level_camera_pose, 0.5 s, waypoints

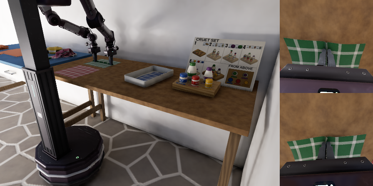R -256 419 1579, 0 100 1, -58 1 -81, 2. L -421 419 1697, 0 100 0, 58 0 81, 3. Base. Camera 1232, 0 41 91, 100 1 0
R436605645500600501442501419002 L395605674500600500558500581003 B500500500

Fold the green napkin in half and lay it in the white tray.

R436602645500600500442500419000 L395602674500600500558500581003
